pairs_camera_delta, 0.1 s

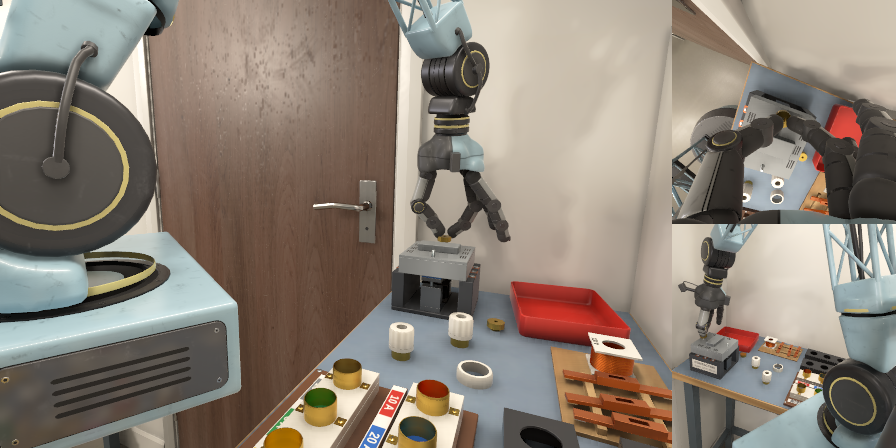R 211 5 711, 5 94 35, 99 0 -14, 3, tips 0 -13 174, 30 98 175, 0 14 177, -30 98 175. Camera 264, 0 -99 -17

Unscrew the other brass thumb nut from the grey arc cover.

position x=+0 y=+2 z=+2 rotation rx=+2.5 ry=-8.8 rz=-2.0 grip=+9 thumb thumb_x=+0 thumb_y=-10 thumb_z=+2 index index_x=+0 index_y=+17 index_z=-10 middle middle_x=+0 middle_y=+6 middle_z=+1 ring ring_x=+0 ring_y=+21 ring_z=-13
